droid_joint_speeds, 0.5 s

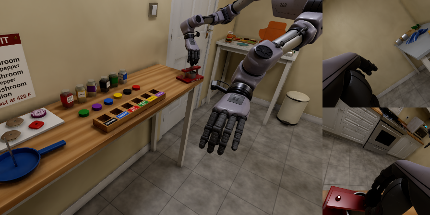R joints -14 55 111 88 -75 -72, 334 -380 982, 0 1 -100, 11 99 1, 37, tips 15 21 124, 23 72 126, 5 73 126, -13 74 121, -34 74 109. L joints 71 8 2 115 23 -106, 807 376 1060, 40 28 -88, -76 -44 -48, 96, tips 15 12 123, 26 -105 124, 5 -106 125, -16 -106 122, -40 -102 103. Torso joints 695. Base. Camera 1117 652 1383, -42 -75 -51, -89 45 8

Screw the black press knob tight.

[-0.78, 0.26, 0.42, -1.17, 1.31, 2.14, 0.82, 0.003, 0.026, -0.007, 0.000, -0.015, -0.004, 0.000, -0.007, -0.003, 0.001, -0.015, 0.000, 0.002, -0.011, 0.000, 0.00, 0.00, 0.00, 0.00, 0.00, 0.00, 0.00, 0.000, 0.000, 0.000, 0.000, 0.000, 0.000, 0.000, 0.000, 0.000, 0.000, 0.000, 0.000, 0.000, 0.000, 0.000, -0.001, 0.000, 0.000, 0.000]
